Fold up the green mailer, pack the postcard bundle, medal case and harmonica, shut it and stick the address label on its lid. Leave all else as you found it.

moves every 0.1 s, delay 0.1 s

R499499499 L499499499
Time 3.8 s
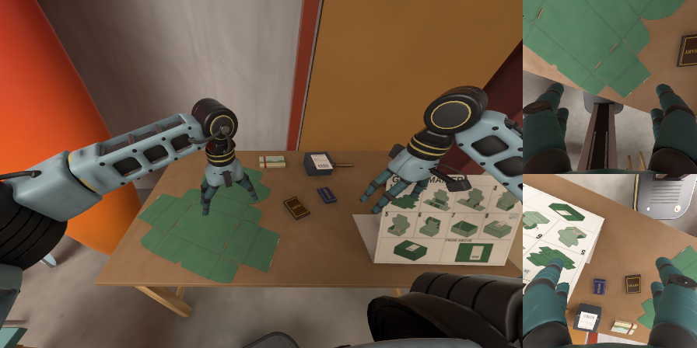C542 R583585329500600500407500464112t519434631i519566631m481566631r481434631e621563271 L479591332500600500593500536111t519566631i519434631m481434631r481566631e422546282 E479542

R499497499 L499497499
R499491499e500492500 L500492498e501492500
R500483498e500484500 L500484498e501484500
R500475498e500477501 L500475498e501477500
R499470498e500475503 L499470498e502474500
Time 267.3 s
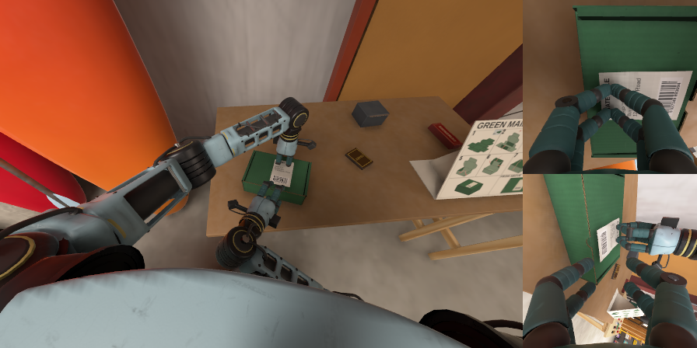C557 R511623315542546578513412545039t519473631i519528631m481528631r481472631e551619236 L523636357500600500473500404000t519507630i519494630m481494630r481507630e460581312 E510557

R499500498 L495491483
L495497482
L495502485m500498500
L497506490
L498508494i500499500
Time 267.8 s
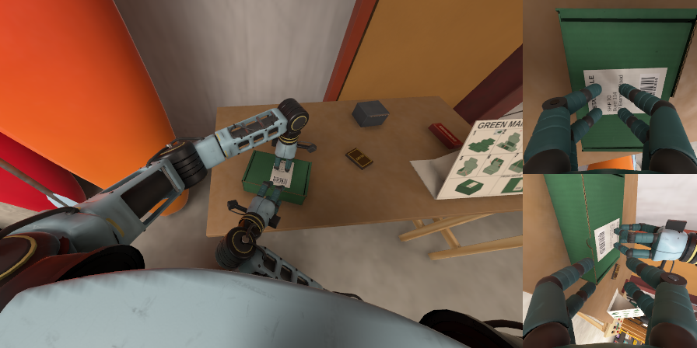C557 R511622315542546578513412545039t519473631i519528631m481528631r481472631e551619236 L521633351500600500473500404020t519519631i519482631m481482631r481519631e455583312 E510557

L500509497
L500508498
L500506499
L500507499
hold
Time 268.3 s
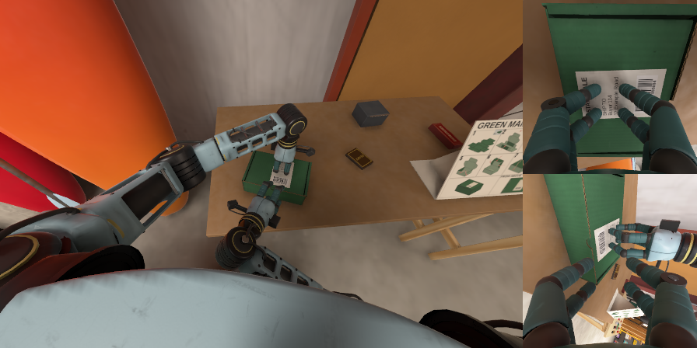C557 R511622315542546578513412545039t519473631i519528631m481528631r481472631e551619236 L521636350500600500473500404021t519519631i519481631m481481631r481519631e454584312 E510557

L500506499m500499501
L500503499i500499501
L500500498
L499495496
L498491492m500499501
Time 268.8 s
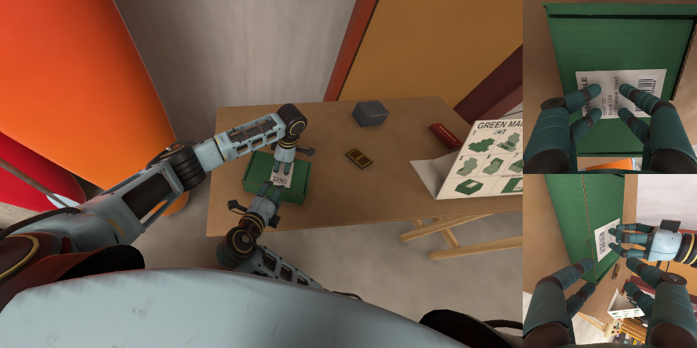C557 R511623315542546578513412545039t519473631i519528631m481528631r481472631e551619236 L521636350500600500473500404021t519519631i519481631m481481631r481519631e454584312 E510557

L496489485
L494491478
L494497477
L495502480
L497506487
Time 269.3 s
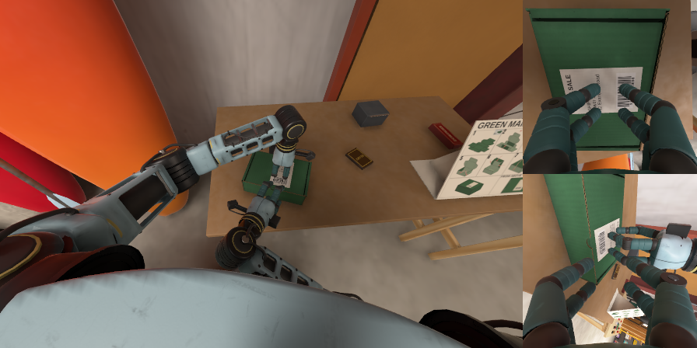C557 R511622315542546578513412545039t519473631i519528631m481528631r481472631e551619236 L519633343500600500473500404022t519519631i519480631m481480631r481519631e450586311 E510557

L498508493
L499509497
L499508498
L500507499
L500507499
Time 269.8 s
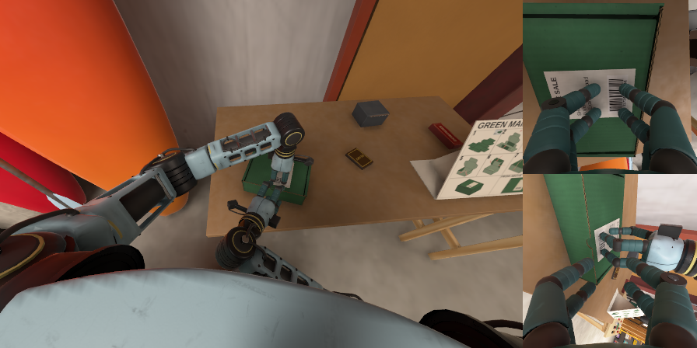C557 R511622315542546578513412545039t519473631i519528631m481528631r481472631e551619236 L518636340500600500473500404022t519519631i519481631m481480631r481519631e448588310 E510557

hold
L500507498
L500507498
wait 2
R510497499t500489500i500510500m500511500r500490500 L499498498t500513499i500486500m500487500r500511500
R519495498 L497488498t500524499i500476500m500476500r500519500
